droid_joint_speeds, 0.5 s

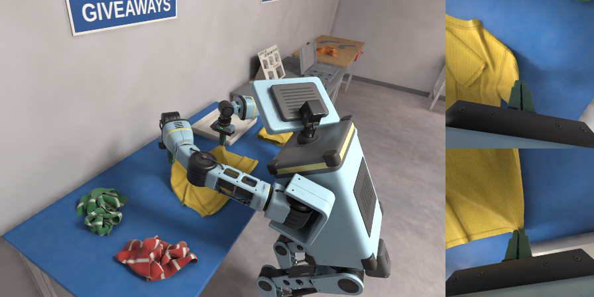R joints 126 35 -92 82 92 -89 -43, 603 -213 851, 1 0 -100, 100 1 1, 2. L joints 131 14 -91 51 95 -96 -53, 668 143 913, 0 1 -100, 100 0 0, 1. Torso joints 311. Base. Camera 0 958 1694, 38 -74 -56, -86 -50 8

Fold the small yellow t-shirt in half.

[0.01, 0.03, 0.01, 0.06, -0.01, 0.00, 0.03, 1.00, 0.03, 0.08, 0.02, 0.17, 0.01, -0.03, 0.09, 1.00, 0.000, 0.000, 0.000, 0.000]
